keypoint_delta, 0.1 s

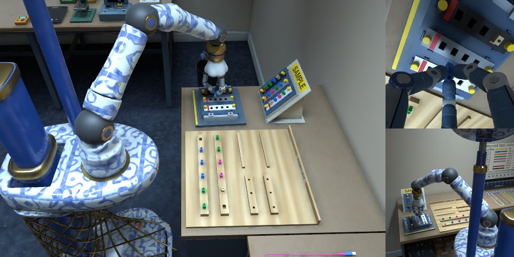R 88 853 1065, 2 100 -1, 100 -2 5, 9, tips 0 -11 146, 11 6 147, -12 6 147. Base. Camera 962, -1 71 70, 100 1 0

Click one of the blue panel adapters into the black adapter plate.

R511503536513501505495501504t500505498i491496496m509495495 B500500500
